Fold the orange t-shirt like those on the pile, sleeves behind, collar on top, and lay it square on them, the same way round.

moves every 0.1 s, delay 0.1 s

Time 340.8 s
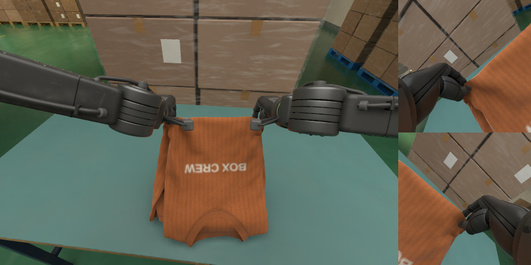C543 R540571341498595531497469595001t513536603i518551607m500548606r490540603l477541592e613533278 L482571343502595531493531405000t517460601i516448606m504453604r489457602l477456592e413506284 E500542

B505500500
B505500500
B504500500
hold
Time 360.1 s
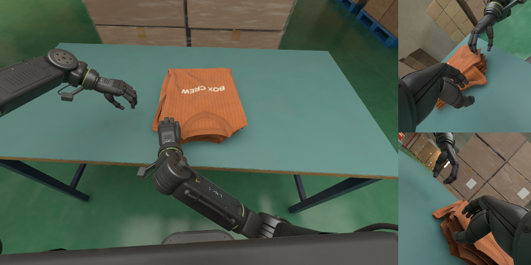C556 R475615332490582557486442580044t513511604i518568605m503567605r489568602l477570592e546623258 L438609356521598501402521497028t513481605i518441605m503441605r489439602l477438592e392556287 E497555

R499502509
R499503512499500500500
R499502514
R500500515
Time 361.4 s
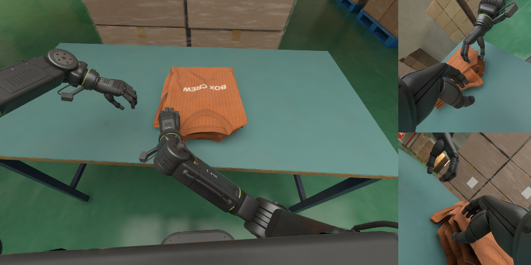C556 R474616343490582556486443581046t514509605i518568605m503567605r489568602l477570592e545621267 L438609356521598501402521497028t513481605i518441605m503441605r489439602l477438592e392556287 E497555

Rt498500500i500497501m500497500r500497500l500498500
R501499500t499504499i499497500m500498499r500494500l500494500
Rt499507499i499496500
R501498500
hold
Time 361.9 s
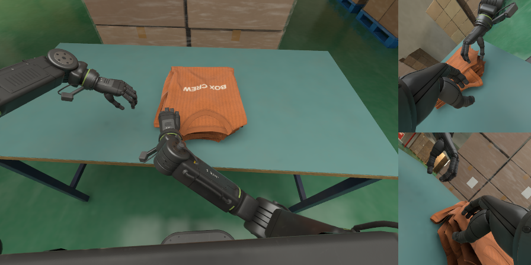C556 R474616343490582556486443581041t514511605i517565605m503565605r489563602l477565592e545620267 L438609356521598501402521497028t513481605i518441605m503441605r489439602l477438592e392556287 E497555

R501498499
R501498499t499507499i500496499m500496500r500501500l500501500
Rt500507499i500495499m500495500
Rt501507499i500494499m500495500
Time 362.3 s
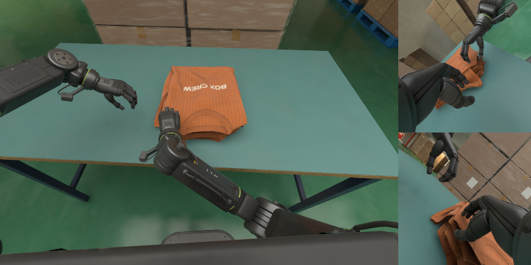C556 R474616343490582556486443581034t513517604i517563605m503565604r489562602l477564592e545620267 L438609356521598501402521497028t513481605i518441605m503441605r489439602l477438592e392556287 E497555

Rt500497501i501502501m500500501
Rt499498501i501500501m500499501r500498500l500499500
R501499500t499500500m500500501r500493500l500493500
R501499502t501509498i500495499m500497499
R501499503t500502500i500497500m500496500r500497500l500498500
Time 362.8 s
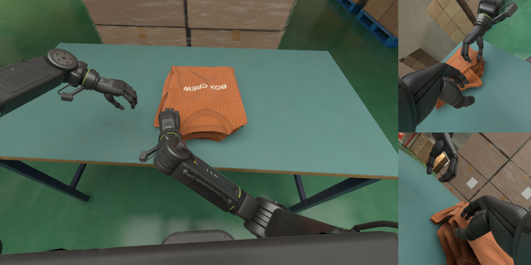C556 R473616343490582556486443581028t512520604i518560605m503561605r489560602l477563592e545620267 L438609356521598501402521497028t513481605i518441605m503441605r489439602l477438592e392556287 E497555

R501500504t501507499i499496499m500497499r500497500l500496500
R501500503t500497501i500500501m500499500r500498500l500498500
R501500503t500501501i500496500m500495500r500495500l500495500
R501499503t499501501m500496501
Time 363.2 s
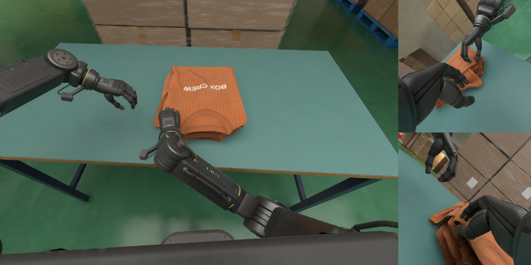C556 R473616344490582556486443581018t513526603i517556605m503557605r489555602l477557592e545620267 L438609356521598501402521497028t513481605i518441605m503441605r489439602l477438592e392556287 E497555

R501499503i500495500m500496500r500495500l500494500
R501499503t500504500i500496500m500495500r500496500
Rt500504500i500496500m500495500
Rt501515495i500493497m500496498r500497500l500497500
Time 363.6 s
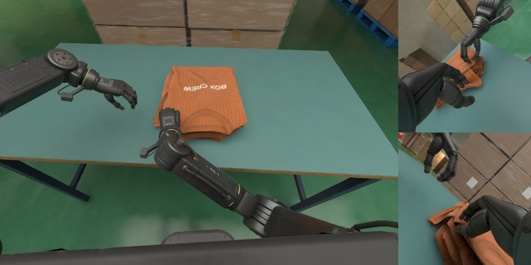C556 R473616346490582556486443581012t513527605i518551605m503552605r489550602l477551592e544620268 L438609356521598501402521497028t513481605i518441605m503441605r489439602l477438592e392556287 E497555

Rt503527487i499486494m500493496r500496500l500496500
Rt505533481i499483492m501491496r500496500
Rt505528483
hold
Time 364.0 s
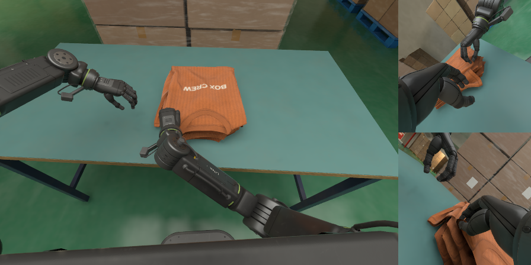C556 R473615346490582556486443581000t512536602i517547604m503547603r489546602l477547592e544620268 L438609356521598501402521497028t513481605i518441605m503441605r489439602l477438592e392556287 E497555

Rt506527483i502482492m500492496r500499500l500499500
Rt506528483m500491496
Rr500499500l500498500
Rr500499500
Ri500480491m501491496r500499500
Rt505528482r500499500
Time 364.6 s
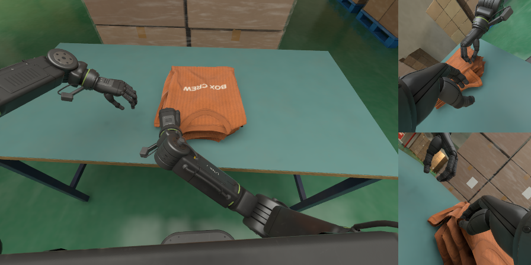C556 R473615346490582556486443581000t512537602i516548605m503547604r489544602l477545592e544620268 L438609356521598501402521497028t513481605i518441605m503441605r489439602l477438592e392556287 E497555

hold
Rm500490496r500499500l500499500
hold
Rt504529482
hold
R501497500m500490495r500499500
R502491500i497480491e502497509
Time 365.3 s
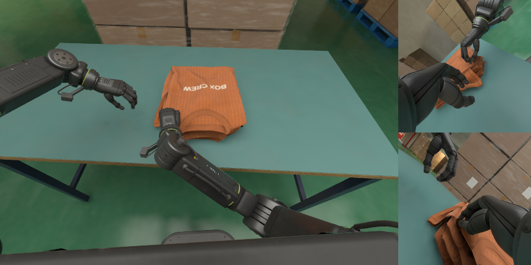C556 R473615346490582556486443581000t514538602i519547605m504547605r489542602l477544592e544620268 L438609356521598501402521497028t513481605i518441605m503441605r489439602l477438592e392556287 E497555

R503484501e502495513
R505476502l500499500e501494514
R508473503t504530481e500494512
R509471504501499501500i498480490e501494512
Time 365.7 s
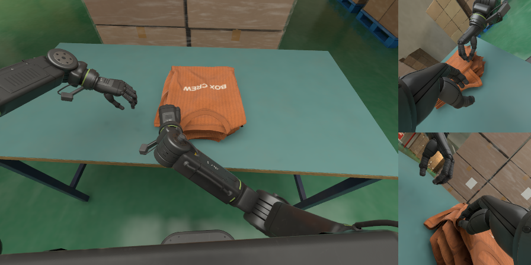C556 R474611346490582556486443581000t513537602i518547605m504546605r489541602l477543592e545618271 L438609356521598501402521497028t513481605i518441605m503441605r489439602l477438592e392556287 E497555

R512472506501497501500
R515472508501495500500
R518474509500493500500e518491519
R520475510500492500500e523489522
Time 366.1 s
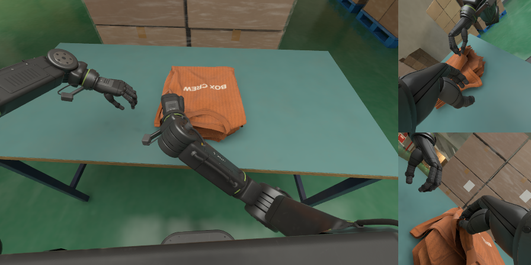C556 R478602349488582556484442580000t513538602i517547605m504546605r489541602l477543592e547617276 L438609356521598501402521497028t513481605i518441605m503441605r489439602l477438592e392556287 E497555

R522477511500492500500i499479490e526489521
R523478512500492500500e526489518
R524480512500492500500
R524482512498491500500
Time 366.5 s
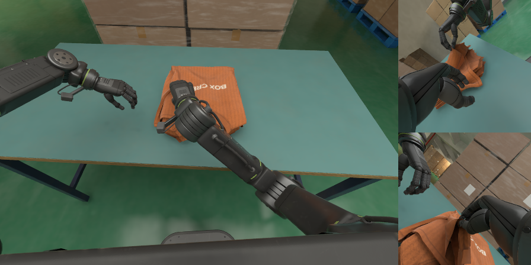C556 R484593352483582555476443578000t513538602i517547605m503546605r489541602l477543592e555613283 L438609356521598501402521497028t513481605i518441605m503441605r489439602l477438592e392556286 E497555

R525484512497491499500
R526484513497490499500
R527485513497490499500r500499500
R528486514496490499500
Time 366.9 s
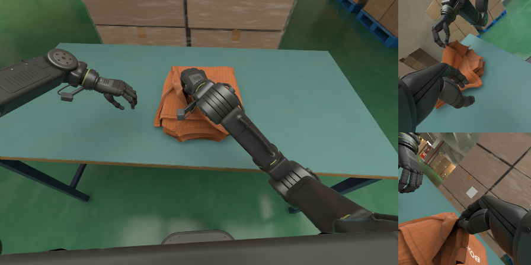C556 R492588357478584550467445577000t513538602i517547605m503546605r489541602l477543592e564609287 L438609356521598501402521497028t513481605i518441605m503441605r489439602l477438592e392556286 E497555

R526489513496491499500
R522491510497492499500
R516494507
R509497503499497500500
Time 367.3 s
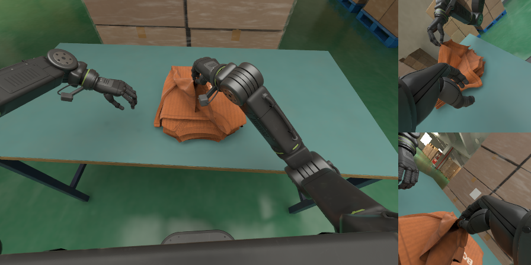C556 R501584361474586544457449575000t513538602i517547605m504546605r489540602l477543592e573603291 L438609356521598501402521497028t513481605i518441605m503441605r489439602l477438592e392556286 E497555

R504499500500499500500
hold
hold
hold
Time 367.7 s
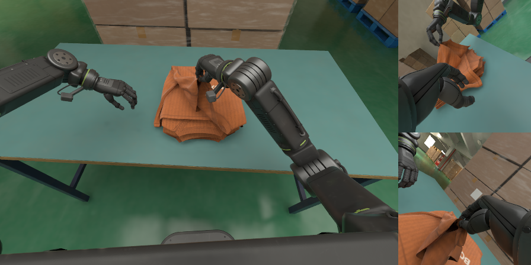C556 R503584362474586543455450574000t513538602i517547605m504546605r489540602l477543592e575602291 L438609356521598501402521497028t513481605i518441605m503441605r489439602l477438592e392556286 E497555

hold
hold
R500499498
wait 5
L508500501502502499500
L515502503503504498500
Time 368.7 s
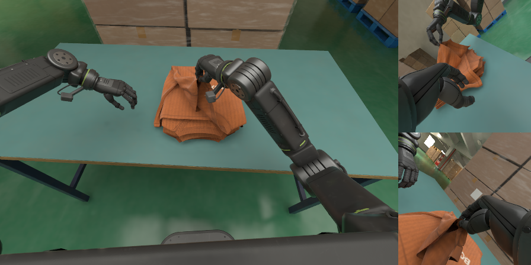C556 R502584362474586543455450574000t513538602i517547605m504546605r489540602l477543592e575602291 L438609356521598501402521497028t513481605i518441605m503441605r489439602l477438592e392556286 E497555

L524506506506506497500
L529509508508508496500
L530513508509508495500e517513515
L528517506509508495500e517515514
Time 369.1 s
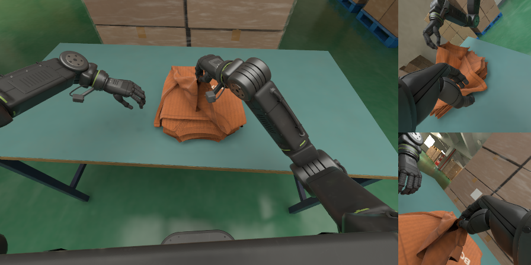C556 R502584362474586543455450574000t513538602i517547605m504546605r489540602l477543592e575602291 L446611358525597506403524506028t513481605i518441605m503441605r489439602l477438592e395558289 E497555

L524522504508506495500e515516510
L520525502507505495500
L515525501506503496500
L510521500504502497500e510521502
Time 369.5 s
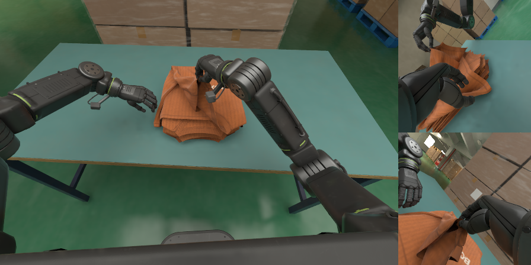C556 R502584362474586543455450574000t513538602i517547605m504546605r489540602l477543592e575602291 L454619360532594512406530515028t513481605i518441605m503441605r489439602l477438592e400563292 E497555

L506513499
L503506499
L501501499501500500500
hold
